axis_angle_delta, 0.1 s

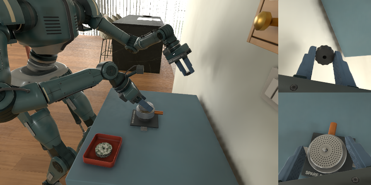R 523 -23 77, 55 47 -69, 66 -75 1, 72. L 636 212 157, 64 -1 -76, -71 38 -60, 31. Base. Camera 717 -585 431, -33 82 -46, 91 40 6

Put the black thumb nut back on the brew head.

right position: -0.2 -0.5 1.5; rotation: -0.90 0.15 -0.42 0.6
left position: -0.1 -0.3 0.0; rotation: -0.17 0.69 0.71 0.7; gripper: 2.6
base: 0.0 0.0 0.0
